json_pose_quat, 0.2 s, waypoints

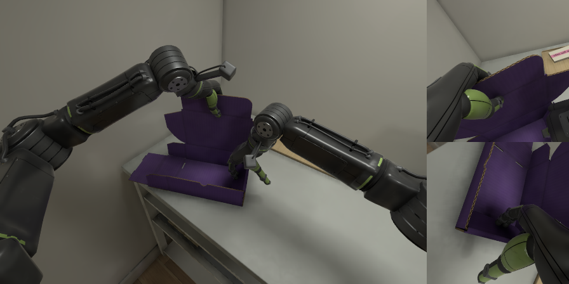R 511 35 62, 6 -36 -93, 27 90 -33, 87, tips 15 -5 125, 23 94 125, 6 100 125, -10 40 66, -21 39 59. L 571 153 220, 16 -23 -96, -99 -4 -15, 0, tips 16 -52 121, 21 -64 124, 4 -64 124, -12 -64 121, -27 -89 109. Base. Head 17 39. Camera 103 25 520, 74 22 -63, 29 -96 0
{"right": {"position": [0.511, 0.035, 0.062], "rotation": [0.052, 0.129, 0.974, -0.177], "gripper": 0.087, "thumb": [0.015, -0.005, 0.125], "index": [0.023, 0.094, 0.125], "middle": [0.006, 0.100, 0.125], "ring": [-0.010, 0.040, 0.066], "little": [-0.021, 0.039, 0.059]}, "left": {"position": [0.571, 0.153, 0.220], "rotation": [0.028, 0.707, -0.693, 0.138], "gripper": 0.000, "thumb": [0.016, -0.052, 0.121], "index": [0.021, -0.064, 0.124], "middle": [0.004, -0.064, 0.124], "ring": [-0.012, -0.064, 0.121], "little": [-0.027, -0.089, 0.109]}, "base": [0.000, 0.000, 0.000], "head": [0.291, 0.686]}

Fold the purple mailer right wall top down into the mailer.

{"right": {"position": [0.515, 0.036, 0.059], "rotation": [0.055, 0.085, 0.977, -0.186], "gripper": 0.079, "thumb": [0.015, -0.001, 0.127], "index": [0.024, 0.091, 0.126], "middle": [0.006, 0.097, 0.126], "ring": [-0.010, 0.040, 0.064], "little": [-0.021, 0.039, 0.058]}, "left": {"position": [0.571, 0.153, 0.211], "rotation": [0.035, 0.710, -0.691, 0.133], "thumb": [0.018, -0.071, 0.111], "index": [0.020, -0.052, 0.120], "middle": [0.004, -0.056, 0.121], "ring": [-0.012, -0.061, 0.120], "little": [-0.027, -0.090, 0.109]}, "head": [0.290, 0.687]}
